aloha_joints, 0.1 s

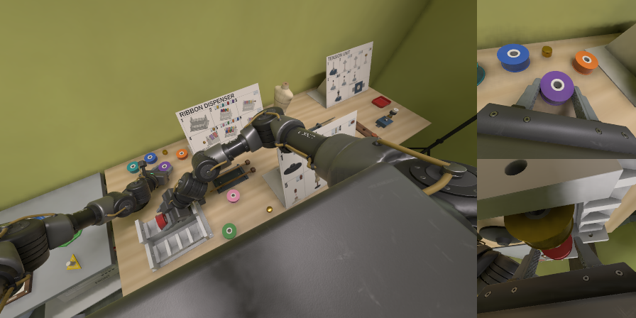R joints 63 8 -105 98 -27 -20 62, 386 143 101, 1 70 -72, -99 -7 -9, 64. L joints 57 23 -111 69 13 -22 -96, 664 108 23, 73 -41 -55, -49 -87 0, 57. Torso joints 854. Base. Camera 115 -31 738, 51 -25 -83, -44 -90 0
[0.991, 0.407, -1.941, 1.211, 0.234, -0.387, -1.682, 0.52, 1.107, 0.144, -1.824, 1.707, -0.476, -0.350, 1.086, 0.58, 0.854, 0.000, 0.000, 0.000]

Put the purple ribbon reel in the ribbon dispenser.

[1.054, 0.474, -1.921, 1.384, 0.157, -0.490, -1.624, 0.42, 1.175, 0.149, -1.792, 1.800, -0.558, -0.386, 1.180, 0.58, 0.854, 0.000, 0.000, 0.000]
